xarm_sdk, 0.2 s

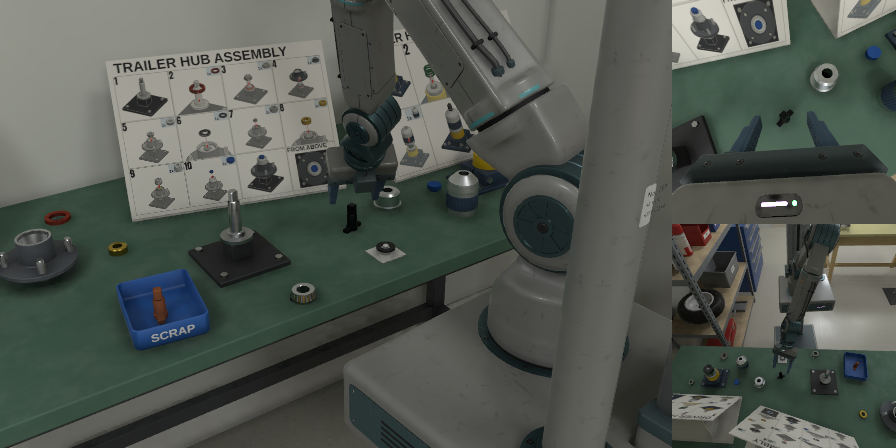R 576 -128 77, 50 -24 -83, -45 -89 -1, 65. Camera -346 613 648, 70 -53 -47, -61 -79 -2
arm.set_servo_cartesian([575.6, -128.3, 77.0, -179.5, -33.9, -27.0])
arm.set_gripper_position(500)

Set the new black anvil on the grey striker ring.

arm.set_servo_cartesian([576.6, -128.5, 74.5, -179.5, -33.9, -27.0])
